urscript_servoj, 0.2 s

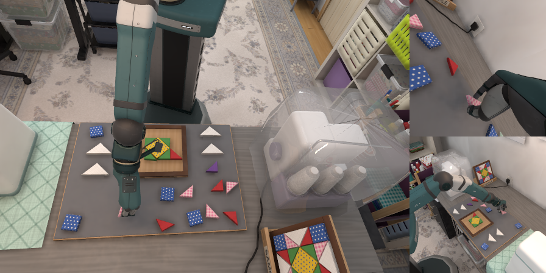R joints -9 64 75 2 -21, 754 117 68, 11 -20 -97, 90 44 1, 9, tips 15 29 124, 16 62 126, 6 44 70. Torso joints 642. Base. Camera 937 280 782, -56 -1 -83, -23 96 14
servoj([-0.1640, 1.1106, 1.3052, 0.0400, -0.3683])
rq_move(231)
set_thumb([0.015, 0.029, 0.124])
set_index([0.016, 0.062, 0.126])
set_middle([0.006, 0.044, 0.070])
set_torso([0.642])
set_base([0.000, 0.000, 0.0000])

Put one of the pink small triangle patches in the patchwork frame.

servoj([-0.1954, 0.9926, 1.5529, -0.0852, -0.3692])
rq_move(255)
set_thumb([0.016, 0.034, 0.123])
set_index([0.016, 0.058, 0.124])
set_base([0.000, 0.000, -0.0004])
